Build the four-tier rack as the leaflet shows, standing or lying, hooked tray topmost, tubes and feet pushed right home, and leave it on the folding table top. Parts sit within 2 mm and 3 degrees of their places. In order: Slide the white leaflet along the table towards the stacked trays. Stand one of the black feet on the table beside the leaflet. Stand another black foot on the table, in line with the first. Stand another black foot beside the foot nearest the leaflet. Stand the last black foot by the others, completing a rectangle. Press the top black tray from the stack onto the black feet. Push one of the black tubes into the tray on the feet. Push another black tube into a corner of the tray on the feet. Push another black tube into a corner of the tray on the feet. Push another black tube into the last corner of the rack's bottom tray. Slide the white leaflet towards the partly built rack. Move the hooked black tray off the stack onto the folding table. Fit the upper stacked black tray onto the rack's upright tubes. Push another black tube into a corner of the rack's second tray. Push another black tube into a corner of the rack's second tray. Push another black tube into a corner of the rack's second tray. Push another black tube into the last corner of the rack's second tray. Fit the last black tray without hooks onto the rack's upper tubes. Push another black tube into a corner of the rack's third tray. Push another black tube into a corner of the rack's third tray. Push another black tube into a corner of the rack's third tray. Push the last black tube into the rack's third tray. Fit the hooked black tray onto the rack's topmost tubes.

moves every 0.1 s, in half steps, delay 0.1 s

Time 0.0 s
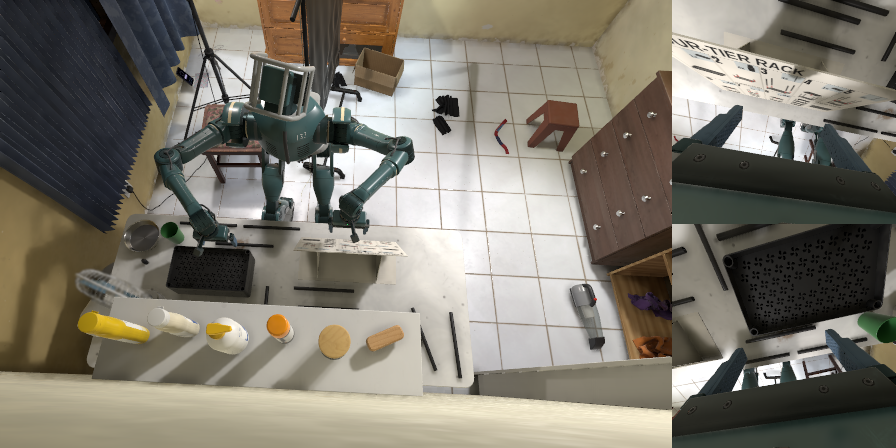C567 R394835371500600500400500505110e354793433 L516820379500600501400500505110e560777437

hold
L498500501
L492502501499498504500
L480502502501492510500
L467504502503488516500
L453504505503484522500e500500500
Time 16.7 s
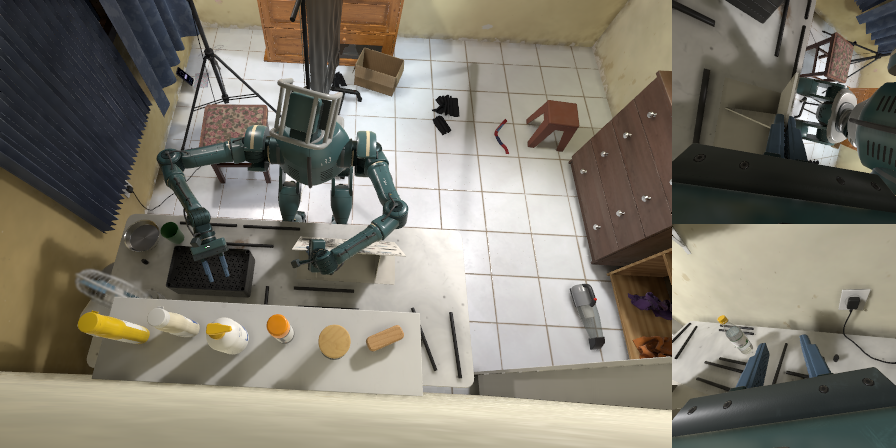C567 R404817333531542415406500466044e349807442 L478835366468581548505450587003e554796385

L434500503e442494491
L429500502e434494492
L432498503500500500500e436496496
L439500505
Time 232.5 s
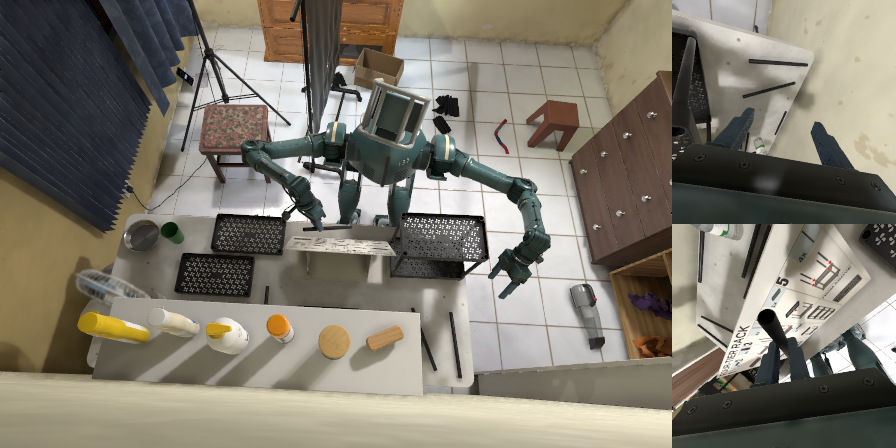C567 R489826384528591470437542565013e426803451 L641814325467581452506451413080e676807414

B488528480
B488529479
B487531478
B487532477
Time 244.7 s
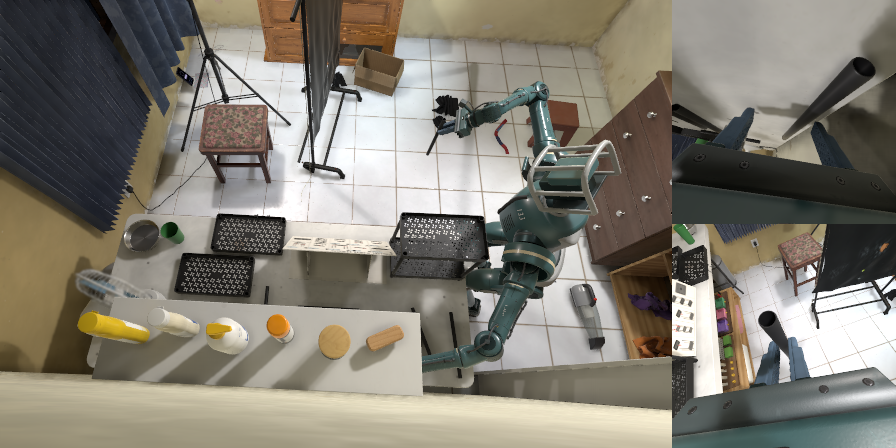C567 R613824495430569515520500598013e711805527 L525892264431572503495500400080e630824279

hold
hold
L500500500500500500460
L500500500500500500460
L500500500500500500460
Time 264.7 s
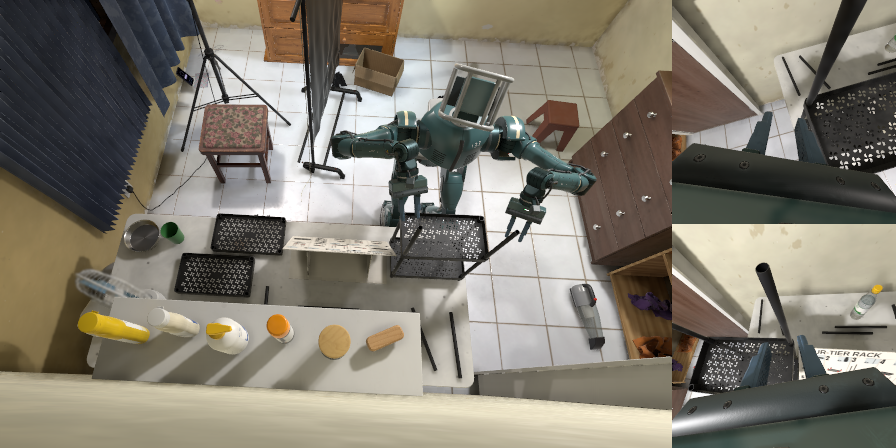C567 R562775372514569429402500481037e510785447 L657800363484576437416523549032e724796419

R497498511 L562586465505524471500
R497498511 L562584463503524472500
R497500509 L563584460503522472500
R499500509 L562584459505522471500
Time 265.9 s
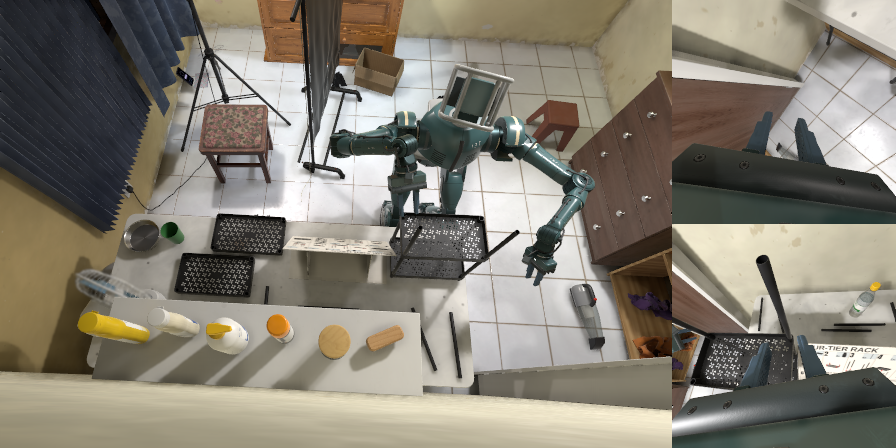C567 R561775375514569429402500480037e509786449 L692849340506585448474552581032e737815425

L502502499499502498500
hold
hold
hold
B500503496
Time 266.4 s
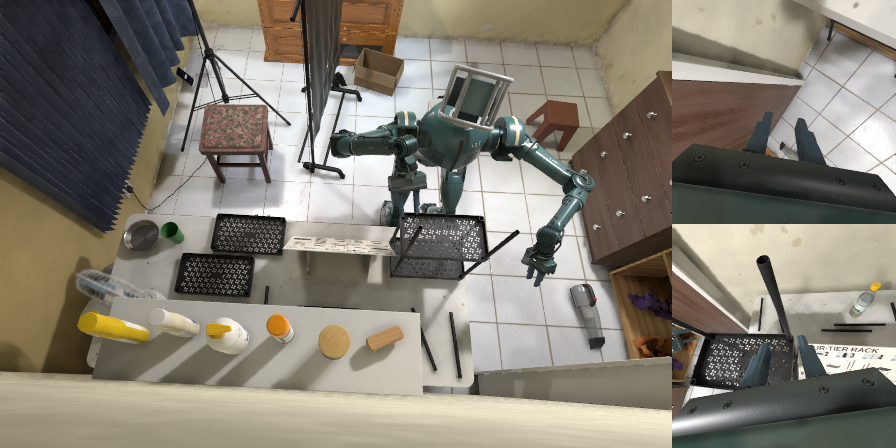C567 R561775375514569429402500480037e509786449 L693850339507585447476553582032e737815425

B501507488
B503512479
L499500498 B504517472
B505521464
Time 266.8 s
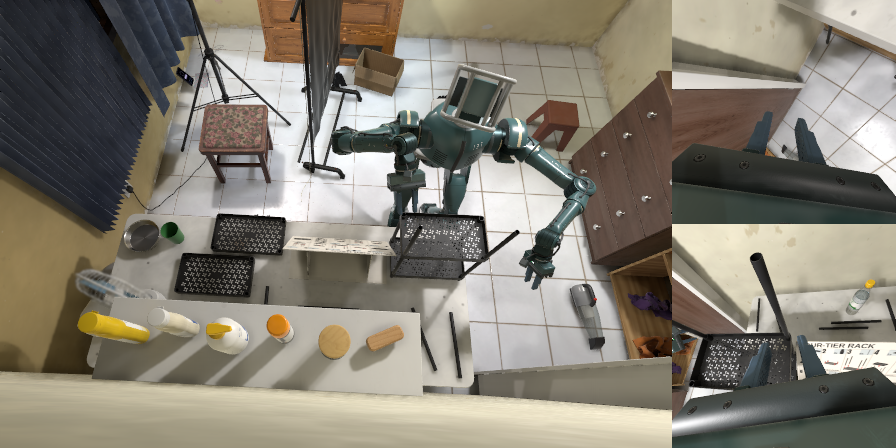C567 R559775377511569429401500485037e511786452 L689850336504585447480553583032e737815420

B505525458
B506528452
B507531447
B508533442
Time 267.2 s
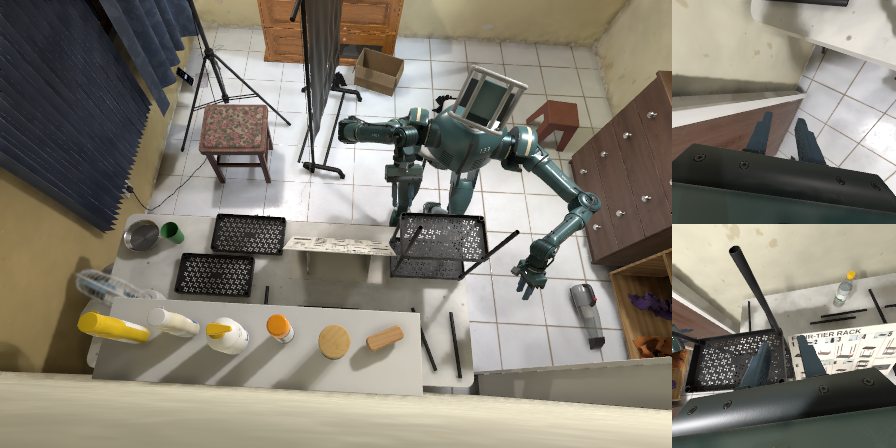C567 R555774384501569428400500498037e516786464 L678849325497585447491553585032e737815404

B509534440
B509535438
B509536437
B508536438
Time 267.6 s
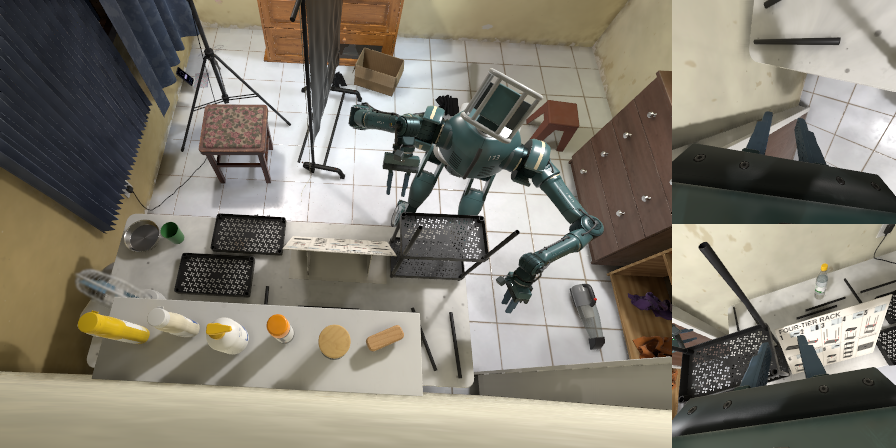C567 R551775394488569429401500517037e527786480 L660850313487585449507552585032e733815380

B508535440
B508533443
B508531446
B507528452
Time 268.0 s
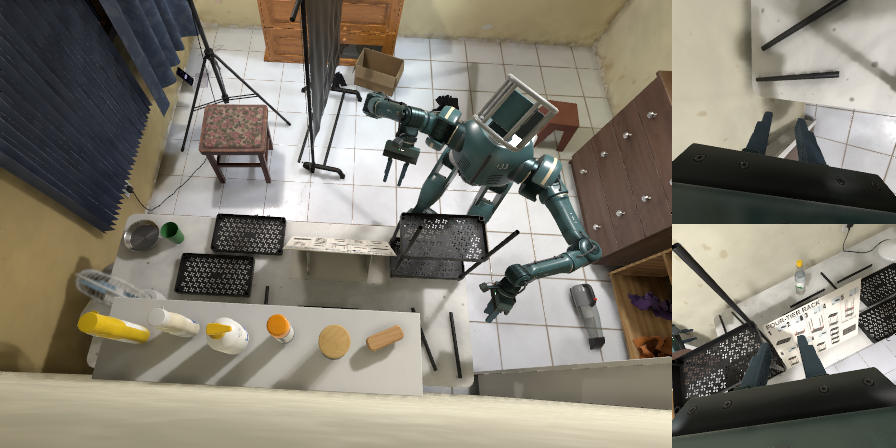C567 R549774405475569432406500535037e541786493 L642850305478585452523552582032e725815357

B506525457
B504521464
R498500501 B503517471
B502512479
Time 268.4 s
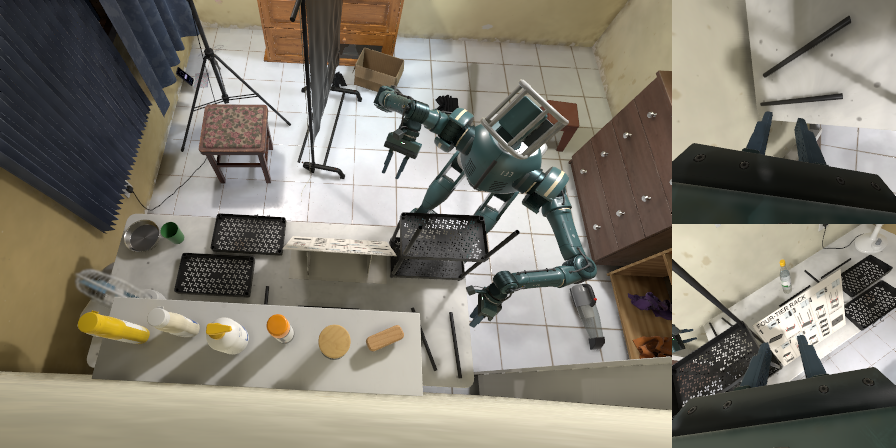C567 R548775412467569436411500546037e552786501 L628850302472585455533552579032e716815342

B502507487
hold
hold
hold
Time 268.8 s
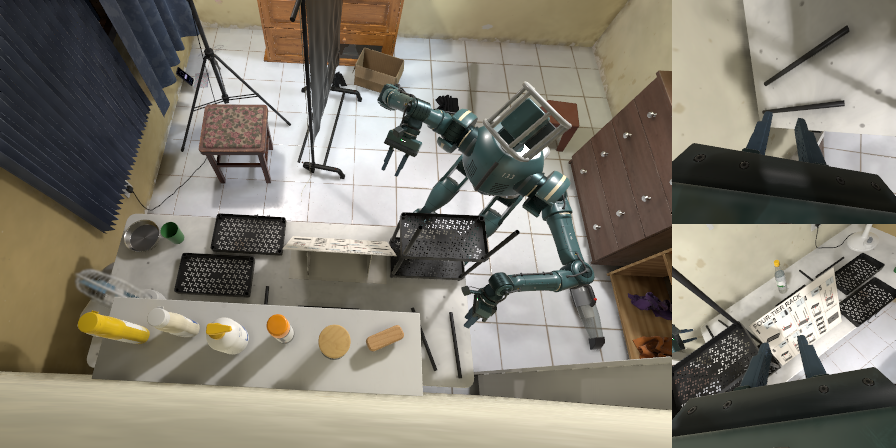C567 R548775414465569437413500549037e556786504 L624850301471585456535552577032e713815337

hold
hold
L501504496498506492500
R501500502 L501510489495514485500
R501500504 L501518483491520480500
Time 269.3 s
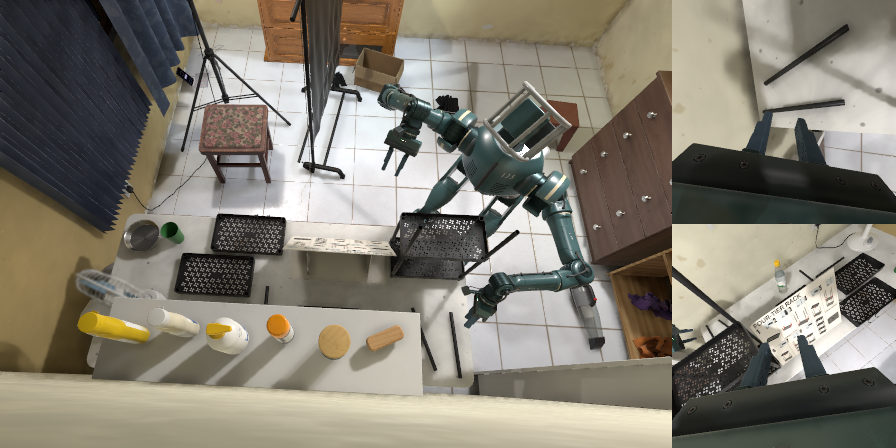C567 R548774414465569437413500549037e556786504 L624850301472585456538552576032e713815338

R501498504 L501524477490524476500
R501498504 L501528472489524474500
R501500504 L503528472489524474500
R501500504 L503530470489524474500
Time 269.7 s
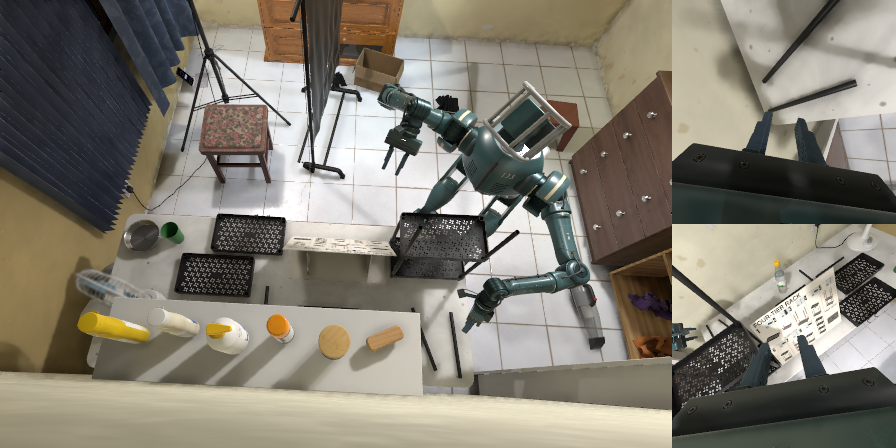C567 R548774415465569437413500549037e556786504 L625855296479586454558549565032e708815337

R501498504 L501530470489524474500
R501500504 L501532470489524474500
R502500506 L502532468489524474500
L502534468489524474500
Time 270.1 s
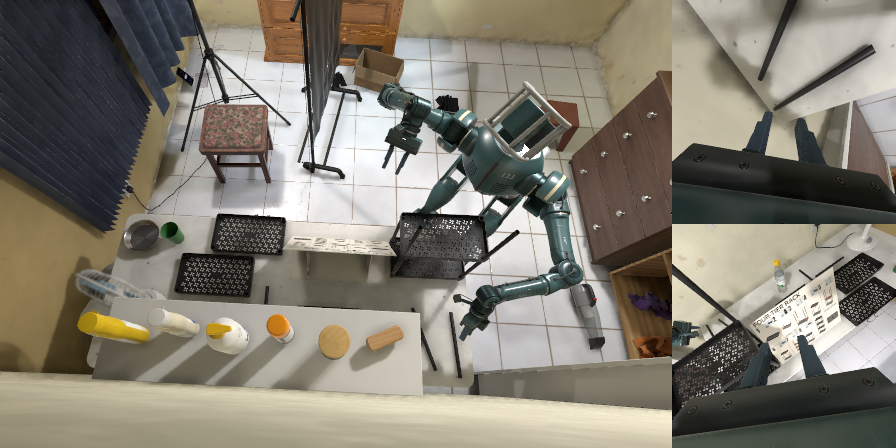C567 R548774416465569437413500549037e556786505 L625861289488586450578540548032e704816338

R501498504 L500534468490524476500
R501500504 L501536470490524476500
R501500504 L501536470489524474500
R501500504 L501540470489524474500
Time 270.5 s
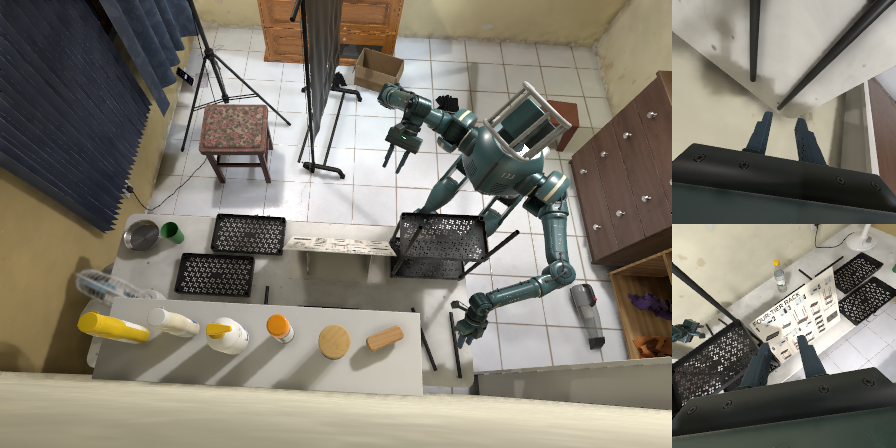C567 R549774417465569437413500549037e556786505 L625869282494583445592526530032e698819338

R501498504 L501542470490524476500
R501498504 L500544475491522478500
R501498504 L499544479491520480500
L499538485492514484500e483512506
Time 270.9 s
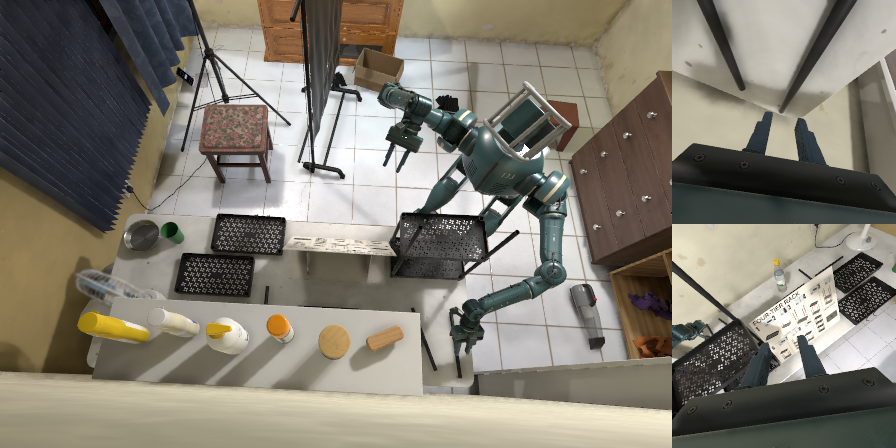C567 R549774418465569437413500549037e556786506 L625879276499579439599509511032e693822339

R501500502 L500530494494510489500e489504504
L501518497e494504500
L501510497499502498500
hold
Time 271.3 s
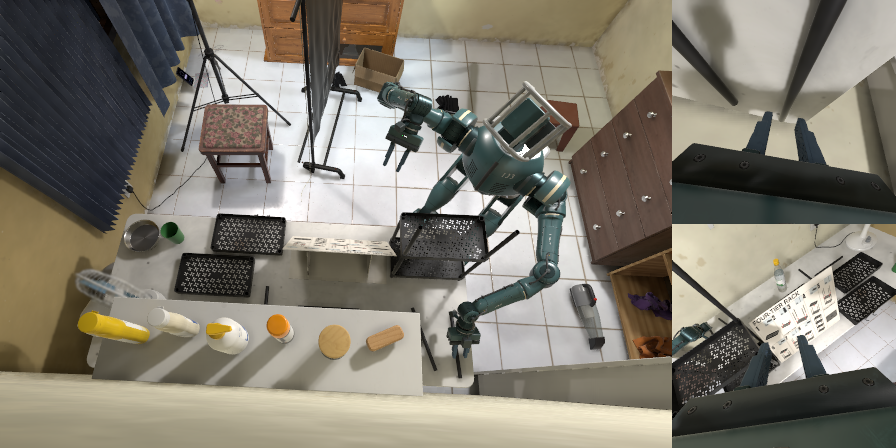C567 R549774418465569437413500549037e556786506 L625885274501577436600501503032e690824340

L498500501
hold
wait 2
L502514499
L505526496
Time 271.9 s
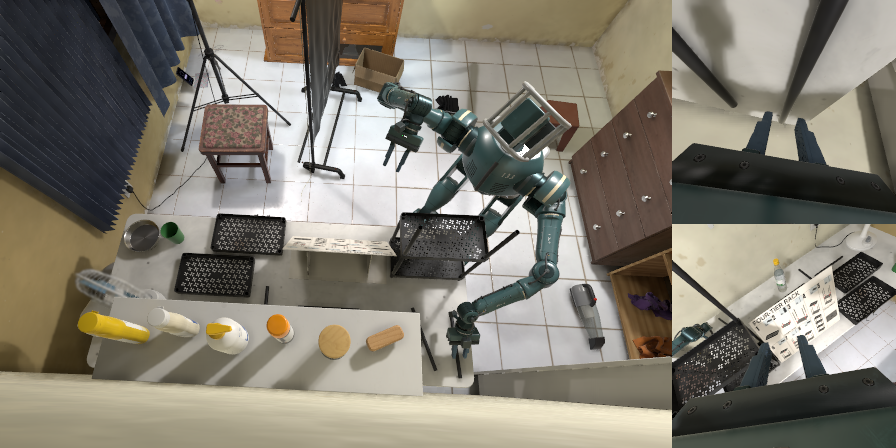C567 R549774418465569437413500549037e556786506 L625886274501577436600500502032e690825340

L503530497
L500528500
L500520500
L502512499
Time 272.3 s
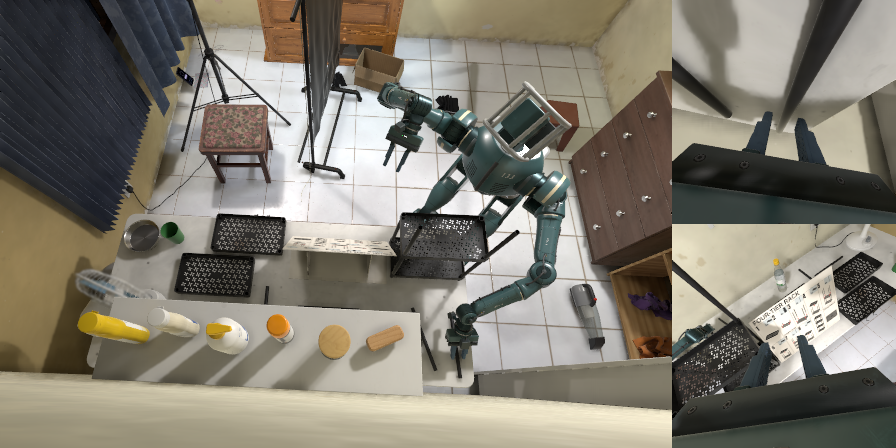C567 R549774418465569437413500549037e556786506 L626892273501577436600500502032e689828341

L500506500
hold
hold
L500500500500500500468
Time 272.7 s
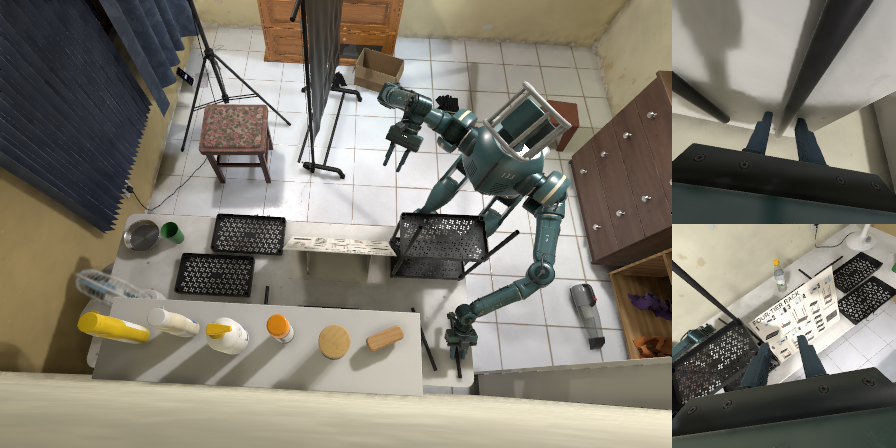C567 R549774418465569437413500549037e556786506 L626893273501577436600500502032e689829341

hold
hold
hold
hold
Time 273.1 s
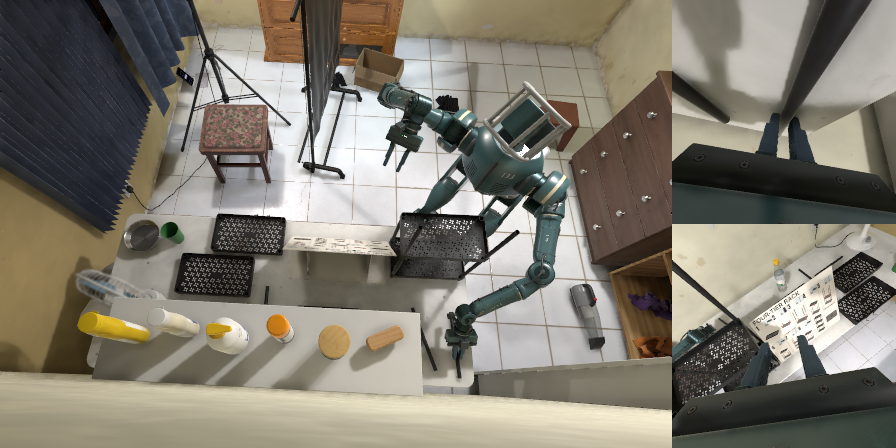C567 R549774418465569437413500549037e556786506 L626893273501577436600500502014e689829341

hold
L500498500
L500490500
L500482500
L500486500
